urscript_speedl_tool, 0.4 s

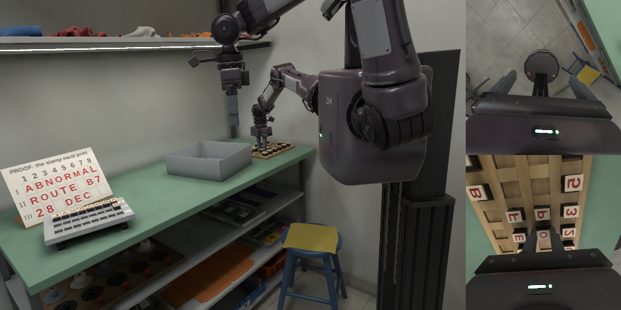R 121 438 1611, 0 100 0, 73 0 -69, 26. L -7 125 790, 0 100 0, -1 0 100, 110. Base. Camera 469, -2 27 96, 100 8 0

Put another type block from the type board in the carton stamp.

speedl(in_tool([-0.001, 0.000, -0.055, 0.01, -0.01, 0.00]), a=5) # right
rq_move(210) # right
speedl(in_tool([0.000, 0.000, 0.000, 0.00, 0.00, 0.00]), a=5) # left
rq_move(0) # left
set_base([0.000, 0.000, 0.000])
